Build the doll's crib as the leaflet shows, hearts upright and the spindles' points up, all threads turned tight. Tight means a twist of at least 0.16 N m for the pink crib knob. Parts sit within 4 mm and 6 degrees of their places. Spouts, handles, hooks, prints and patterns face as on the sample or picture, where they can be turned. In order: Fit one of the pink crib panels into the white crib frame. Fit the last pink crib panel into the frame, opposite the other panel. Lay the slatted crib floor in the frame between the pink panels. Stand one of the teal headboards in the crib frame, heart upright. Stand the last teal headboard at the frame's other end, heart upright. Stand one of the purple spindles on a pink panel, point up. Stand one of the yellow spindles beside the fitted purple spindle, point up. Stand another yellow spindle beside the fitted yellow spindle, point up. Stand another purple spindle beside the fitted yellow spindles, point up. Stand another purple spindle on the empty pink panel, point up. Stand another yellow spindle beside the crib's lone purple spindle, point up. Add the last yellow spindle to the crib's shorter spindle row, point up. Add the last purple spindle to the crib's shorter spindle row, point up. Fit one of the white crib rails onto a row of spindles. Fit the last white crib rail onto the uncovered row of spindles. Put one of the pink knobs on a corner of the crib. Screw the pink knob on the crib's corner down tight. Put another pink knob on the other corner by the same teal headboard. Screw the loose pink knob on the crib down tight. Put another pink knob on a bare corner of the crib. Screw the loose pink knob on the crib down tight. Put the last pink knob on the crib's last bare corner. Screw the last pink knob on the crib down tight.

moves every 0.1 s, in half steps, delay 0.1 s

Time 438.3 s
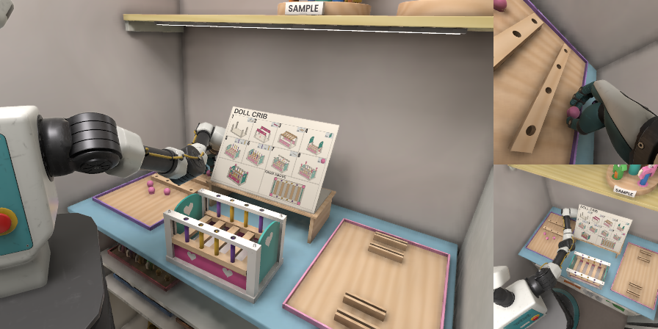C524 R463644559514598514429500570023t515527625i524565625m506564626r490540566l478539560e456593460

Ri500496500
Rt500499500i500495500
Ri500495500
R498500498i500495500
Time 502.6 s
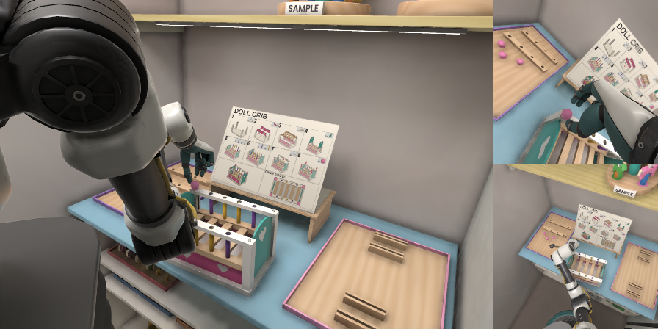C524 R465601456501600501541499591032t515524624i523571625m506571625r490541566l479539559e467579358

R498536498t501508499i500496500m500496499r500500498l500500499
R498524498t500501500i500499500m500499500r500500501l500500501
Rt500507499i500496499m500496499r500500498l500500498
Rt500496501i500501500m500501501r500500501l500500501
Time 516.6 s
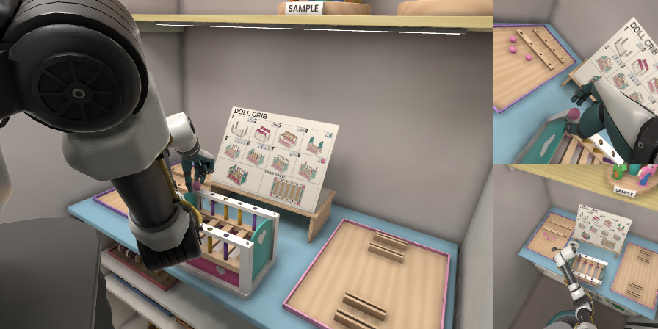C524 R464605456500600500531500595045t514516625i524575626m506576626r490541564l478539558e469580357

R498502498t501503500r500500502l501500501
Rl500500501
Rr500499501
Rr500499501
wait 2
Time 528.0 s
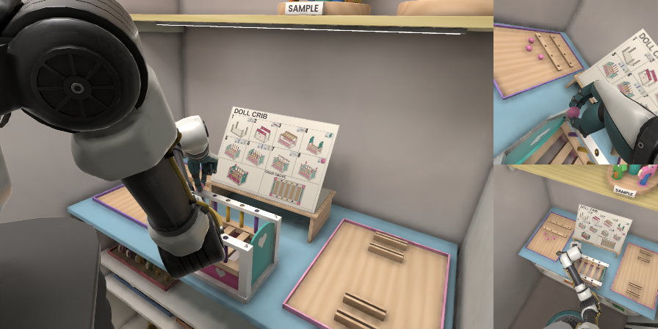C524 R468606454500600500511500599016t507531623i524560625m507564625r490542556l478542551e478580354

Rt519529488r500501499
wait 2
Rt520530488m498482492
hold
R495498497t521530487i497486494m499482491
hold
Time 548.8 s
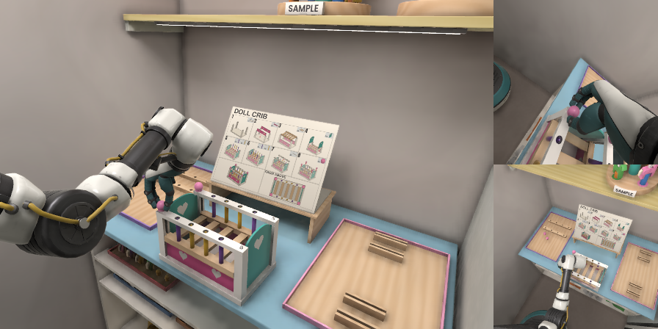C524 R448605424500600500416500554019t516529624i524563625m506564625r490544556l478542551e433567345

Rt500513496i498494498m500493497
Rt500515496i498493498
Rm500492497
R497504500501522499500i499493498
R497504500501562499500
R499504499500594500500
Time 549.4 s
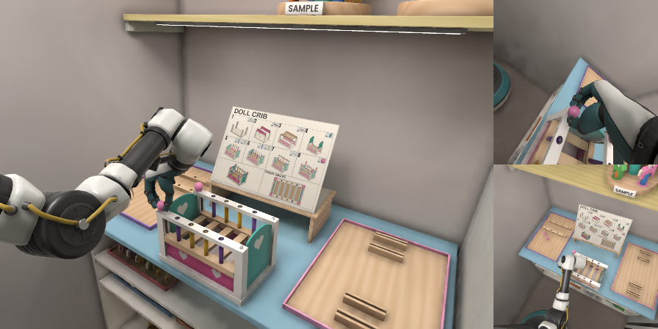C524 R448605424500600500421500561019t515529624i523562625m506564625r490544556l478542551e432570341

R499504499500610500500
R497504500500612500500
R497504500500614500500
R499504501500612500500
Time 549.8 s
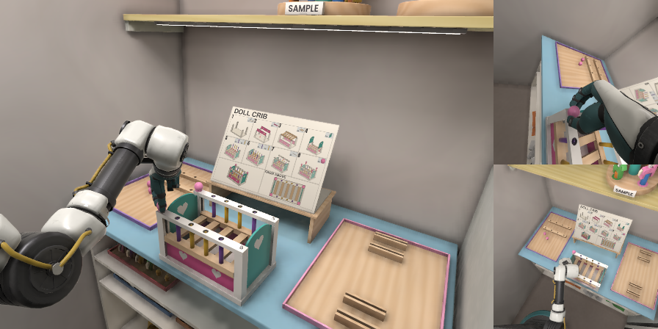C524 R447605424500600500480500598019t515530624i523562625m507564625r490544556l478542551e422580331

R499504501499612499500
R499504499499614499500
R499504499499612499500
R499504499499612499500
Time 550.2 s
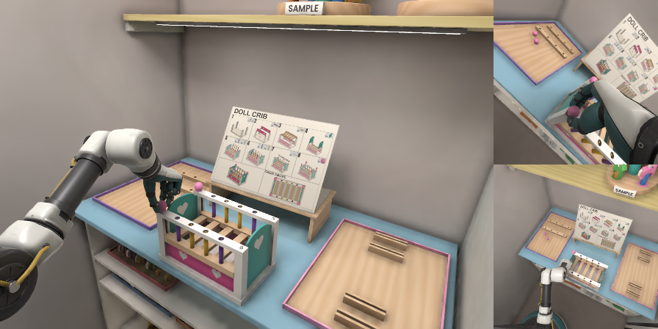C524 R447605424499600500552500586019t515530624i523563625m507564625r490544556l478542551e404583335

R499504499499612499500
R499504499499614499500
R499502499499612499500
R499502499499614499500
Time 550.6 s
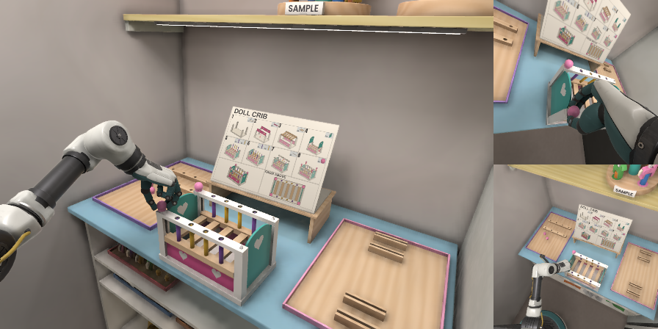C524 R447605425499600501596501528019t515530624i523563625m507564625r490544556l478542551e395577347

R497504500499612499500t502515496
R499502499497612500500
R499502499497610500500
R499502499499588499500
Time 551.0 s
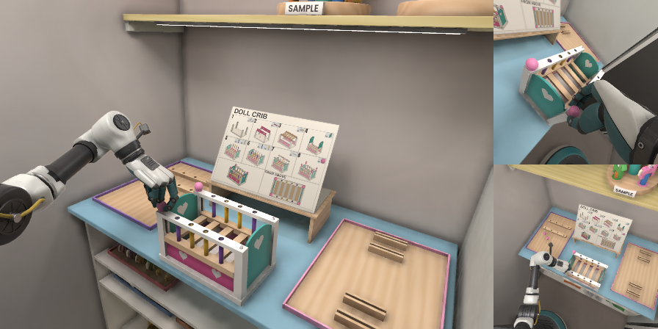C524 R448605425500600500589500455019t516530624i524563625m507564625r490544556l478542551e399564363

R499502499499548499500
R497502497500516500500
Rt500510497i499496499m500494498
Rt500512497i499495499
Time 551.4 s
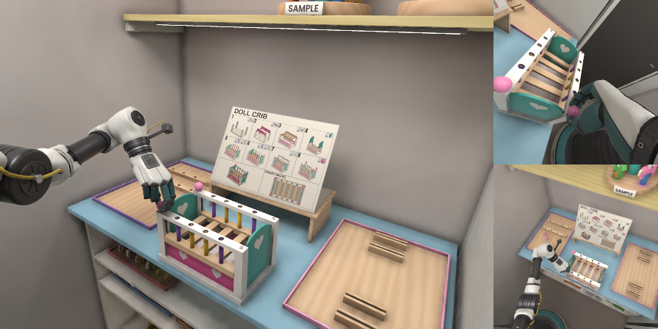C524 R448605425500600500571500430019t516530624i524563625m507564625r490544556l478542551e401558368

Rt500514496i499494498m499493497
R497498500t500515496i499493498m499492497
R497494500
R497492500
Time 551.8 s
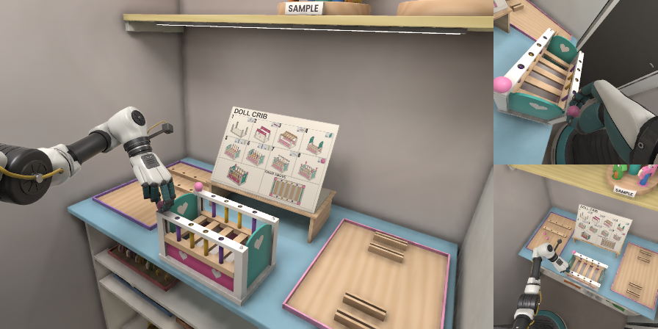C524 R448605425500600499571500430019t516530624i524563625m506564625r490544556l478542551e401558368

hold
hold
R497494497501498499500t500508498i499496499m500496498
R497494497501494499500t500499500i500499500m500499500
R497496497500488500500t500498500i500502500m500502500
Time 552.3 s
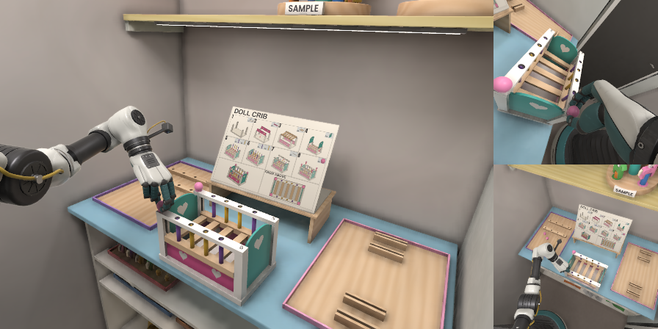C524 R448605425500600500572500431020t516529625i524564625m506565625r490544556l478542551e401559367

R497498497500478500500t500496500i500504500m500504500
R497504497500444500500i500505500m500504500
R499506499500408500500t500497500m500503500r500499502l500499501
R497504497500388500500t499498500r500498504l500499503
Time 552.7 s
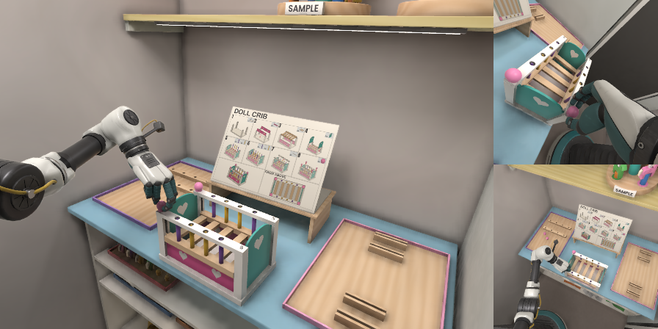C524 R448605425500600500591500460028t516525625i524568626m506569625r490543556l478542551e398567360

R499502499500382500500r500496505l501498506
R499502499500380500500r500498506l500500504
R500500497501380499500l500499502
R499500499501380499500r500500504l500500502
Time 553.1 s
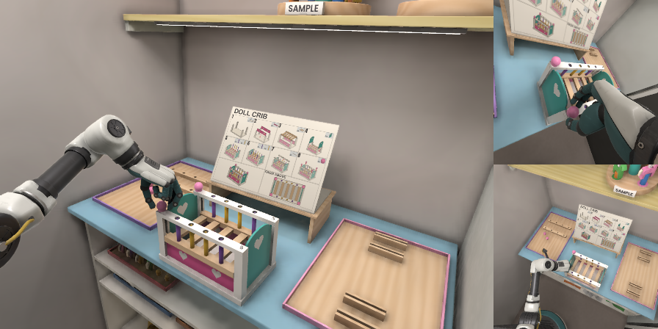C524 R448605424499600500593501537030t515524625i524569626m506569625r490540562l478540556e396579344

R499502499501380499500
R497502500500380500500r500500502
R499502499501380501500r500500502l501500502
R499500501501380501500
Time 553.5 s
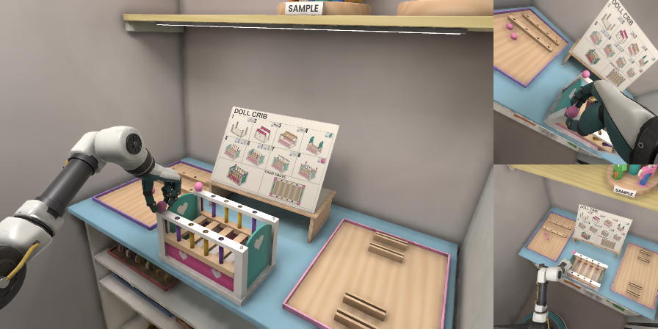C524 R448605424501600500537500593030t515524625i524569626m506569625r490540565l478540558e410583333

R499502499501380501500
R497500500499380501500l500499501
R499502499499380501500
R499500501500380503500
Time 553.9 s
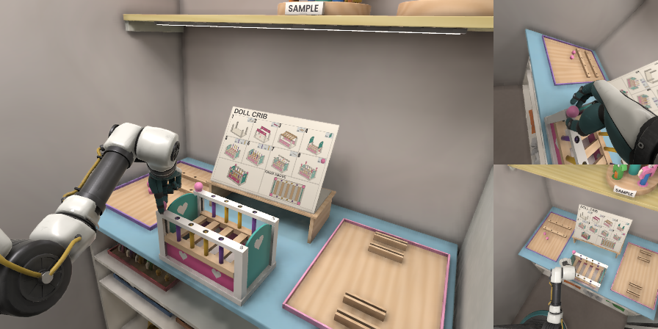C524 R448605424501600500459501591030t515524625i524569626m506569625r490540566l479539559e428576333

R500500500500380503500
R499498501500386503500
R497498500499392501500
R496498498499422501500
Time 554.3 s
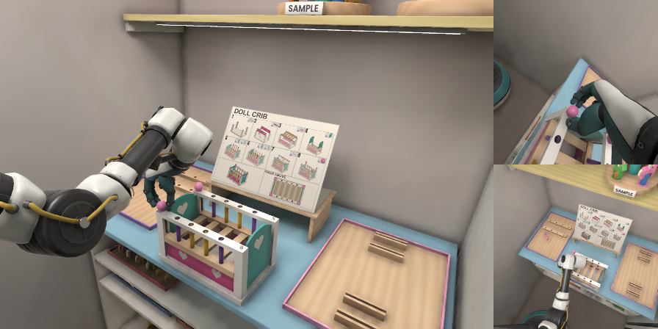C524 R448605424500600500407500538030t515524625i524569626m506569625r490540566l479539559e432563351

R496498498500460500500
hold
hold
hold
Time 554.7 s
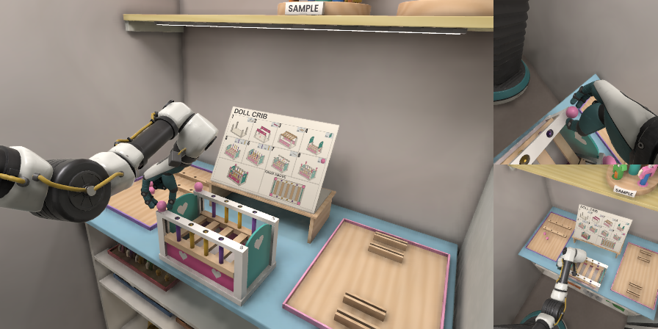C524 R448605424500600500402500521030t515524625i524569626m506569625r490540566l479539559e431559356

Rt500506500i500494500m500495500
R499502499500502500500
R499502499500506500500i500494500m500495500
R499500499500508500500t500500499i500494500m500495500
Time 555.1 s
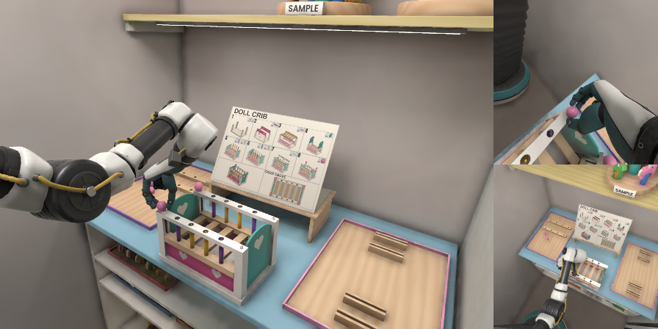C524 R448605424500600500403500522022t515528625i524564626m506565625r490540566l479539559e432559355

R497500500500512500500i500499500m500495500
R497500500500520500500t500504499i499497499m500499499
R500502500500554500500t501511498i499496498m500498498r500500498l500500499
R500502497500588500500t501515497i499494498m500497498r500500497l501500497
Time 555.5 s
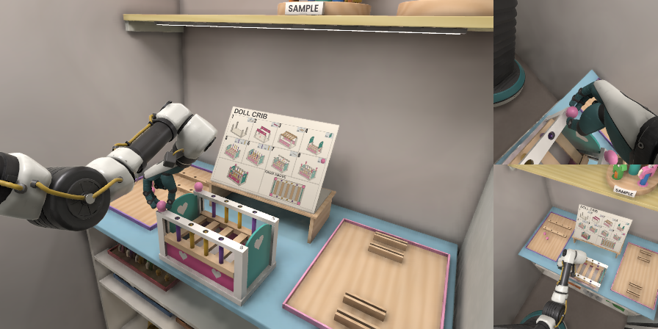C524 R448605425500600500408500539021t515528624i524563626m506563625r490540566l478539559e432563350

R499502499500610500500t501515496i499493498m500495498
R496502498500618500500i498492498m500494498r500500497l501501497
R497502500500620500500t502512497r500500497l501501497
R497502500501620499500r500500497
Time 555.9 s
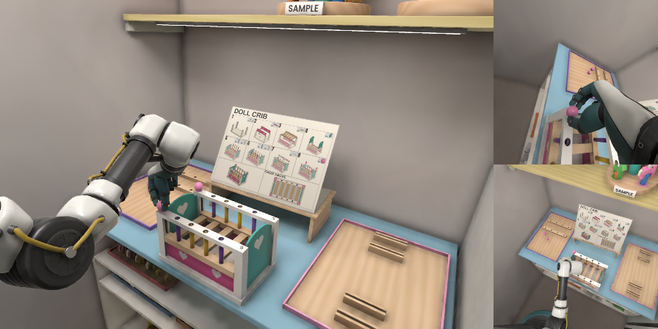C524 R448605424500600499460501592019t515530624i524564626m506563625r490540562l479540556e429576334

R497502500501620499500
R497502500501620499500r500500497l500500498
R497502500499622499500
R497502500499622499500
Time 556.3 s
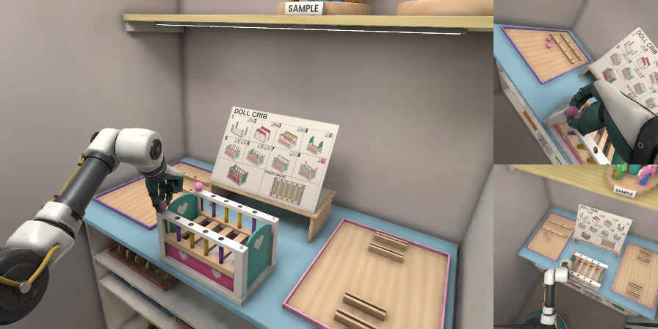C524 R448605424499600500538500593019t515529624i524564626m506563625r491540559l479540553e410583332

R497502500499620499500r499501498l500501499
R497502500499620499500
R497502503497620497500
R497502503497620497500r500501499l500501499
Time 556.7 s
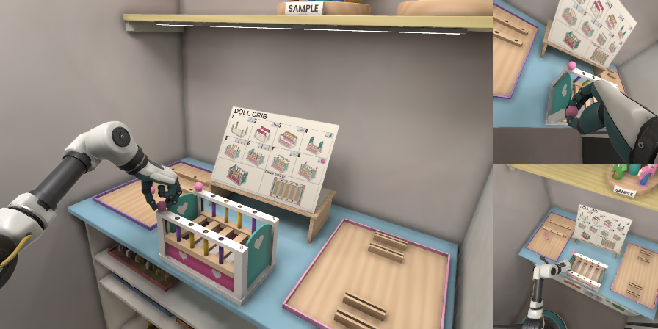C524 R448605424499600500593501537019t515529624i524563626m506563625r490541557l479541552e397579343

R497500503499620499500
R499502501499620499500
R499502501497620500500r500501499
R497500500497616500500
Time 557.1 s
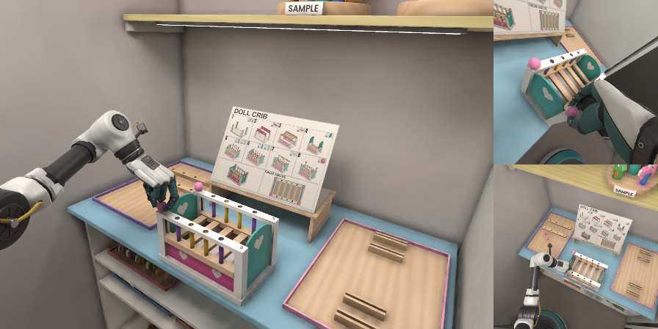C524 R448605424500600501591500459019t514529624i523563626m506563625r490541557l478542551e398567360

R497500500499580499500
hold
R497500500499508501500
hold
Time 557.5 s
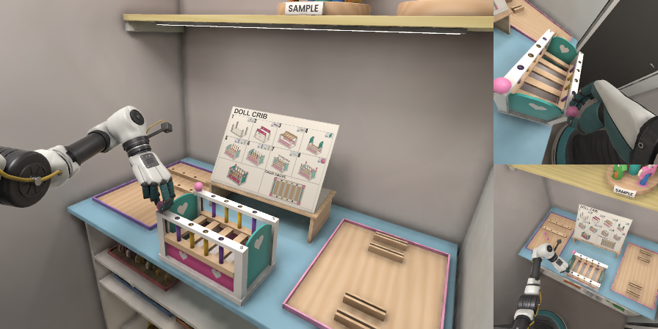C524 R448605424501600500571500430019t515529624i523563626m506563625r490542556l478542551e401559367

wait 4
R499500501
hold
hold
R499500501501498499500t502510497i500494498m500496498r500501500
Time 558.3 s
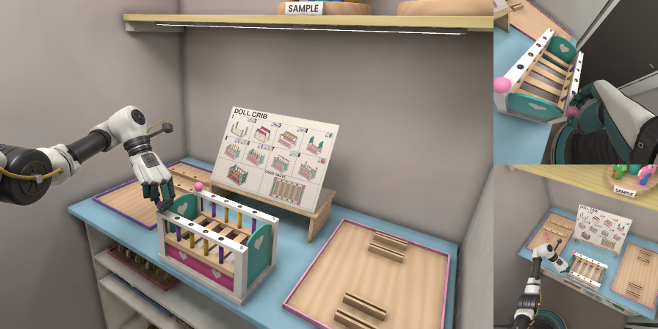C524 R448605424500600499571500430019t515529624i523563626m506563625r490542556l478542551e401558368

R499500501501494499500t501504499i500498499m500498499
R497502500501488499500t500499500i500501500m500501500r500499500
R499502501500478500500t500497500i499503500m500503500r500499500
R499502501500444500500t500495500i499505500m500505500
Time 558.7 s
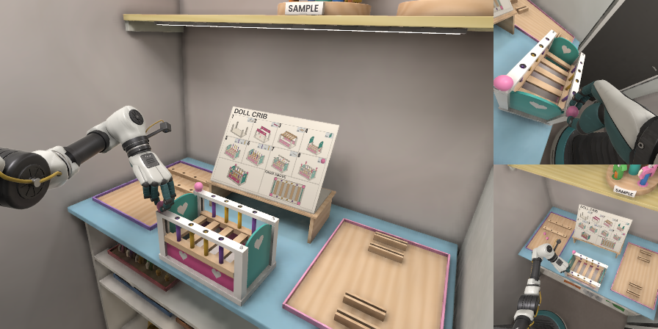C524 R448605424500600500576500435022t514528624i524565626m506565625r490542556l478542551e400561366

R497502500500408500500t500495500i500506500m500505500r500499502l500499503
R496504496500386500500t500497500i500504500m500504500r500499506
R499502496500382500500i500501500m500502500l501498506
R500502497501382499500t501500500m500501500
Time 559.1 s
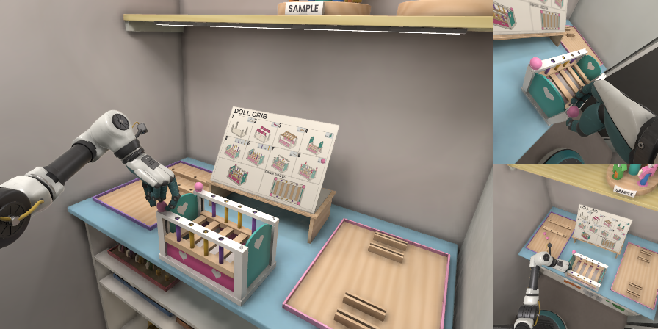C524 R447605425499600500600501497031t514524624i523570626m506570625r490540561l478540555e396574352

R500502497501380499500m500499500r500500502l500500503
R499500499501378499500r500500502l500500502
R499500499500380500500r500500502l500500502
R497502500500380500500r500500502
